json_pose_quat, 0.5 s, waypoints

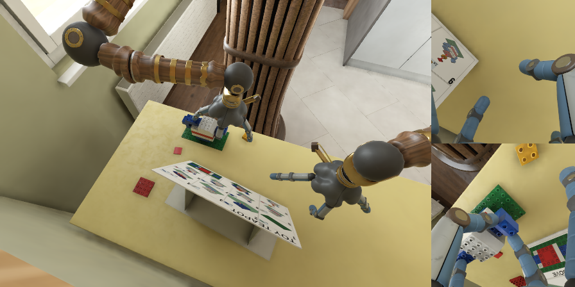R 383 -30 803, 0 -13 -99, 100 0 0, 29, tips 0 -24 178, 115 0 177, -1 25 178, -117 0 176. L 524 341 827, -1 0 -100, -100 1 1, 75, tips 0 47 179, 145 0 159, 0 -48 178, -146 0 158. Base. Camera 785 94 1493, -43 -16 -89, -35 94 0
{"right": {"position": [0.383, -0.030, 0.803], "rotation": [0.046, 0.705, 0.706, -0.048], "gripper": 0.029, "thumb": [0.000, -0.024, 0.178], "index": [0.115, 0.000, 0.177], "middle": [-0.001, 0.025, 0.178], "ring": [-0.117, 0.000, 0.176]}, "left": {"position": [0.524, 0.341, 0.827], "rotation": [0.003, 0.702, -0.712, 0.000], "gripper": 0.075, "thumb": [0.000, 0.047, 0.179], "index": [0.145, 0.000, 0.159], "middle": [0.000, -0.048, 0.178], "ring": [-0.146, 0.000, 0.158]}, "base": [0.000, 0.000, 0.000]}

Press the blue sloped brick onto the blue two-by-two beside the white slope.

{"right": {"position": [0.382, -0.031, 0.823], "rotation": [0.042, 0.706, 0.706, -0.045], "gripper": 0.043, "thumb": [0.000, -0.030, 0.177], "index": [0.140, 0.000, 0.163], "middle": [0.000, 0.032, 0.179], "ring": [-0.136, 0.000, 0.166]}, "left": {"gripper": 0.076, "thumb": [0.000, 0.048, 0.178], "index": [0.146, 0.000, 0.157], "ring": [-0.145, 0.000, 0.158]}}
